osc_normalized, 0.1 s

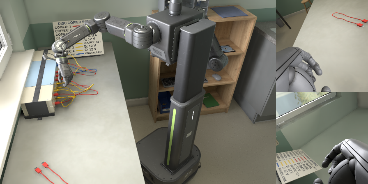R 339 -108 935, 83 27 -49, 37 40 84, 13, tips 14 21 90, 14 57 91, 6 37 62, -9 34 55, -18 32 51. L 316 568 992, 9 26 -96, 100 0 9, 13, tips 14 -22 90, 15 -58 91, 6 -37 62, -8 -34 56, -18 -32 50. Base. Camera -757 980 1783, 59 -53 -62, -66 -75 1

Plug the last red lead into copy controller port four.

[-0.008, 0.002, 0.003, 0.000, 0.000, 0.000, 0.67, 0.000, 0.000, 0.000, 0.000, 0.000, 0.000, 0.000, 0.000, 0.000, 0.000, 0.000, 0.000, 0.000, 0.000, 0.000, -0.008, 0.002, 0.002, 0.000, 0.000, 0.000, 0.67, 0.000, 0.000, 0.000, 0.000, 0.000, 0.000, 0.000, 0.000, 0.000, 0.000, 0.000, 0.000, 0.000, 0.000, 0.000, -0.049, 0.047, 0.057]
